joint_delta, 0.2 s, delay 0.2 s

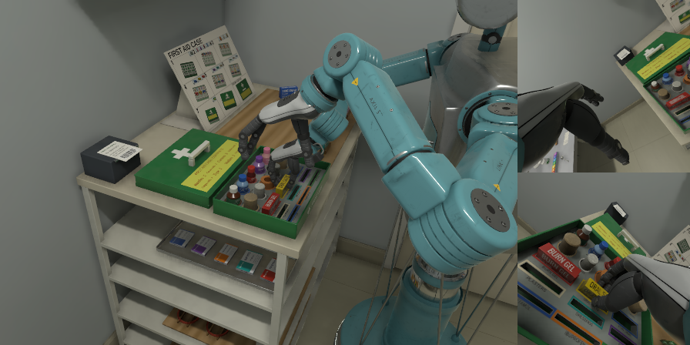R joints 75 2 -88 94 32 -99 96, 470 53 50, -4 -1 -100, 99 -16 -3, 18, tips 14 30 126, 22 63 126, 3 63 125. L joints 88 75 -51 127 77 -91 48, 441 321 293, 0 0 -100, -100 0 0, 96, tips 15 12 123, 21 -106 124, 4 -106 125. Torso joints 294. Base. Camera 323 956 680, 20 -81 -55, -96 -26 4

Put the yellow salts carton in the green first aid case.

R512504515514513483494512t500494499i500506500m500505500
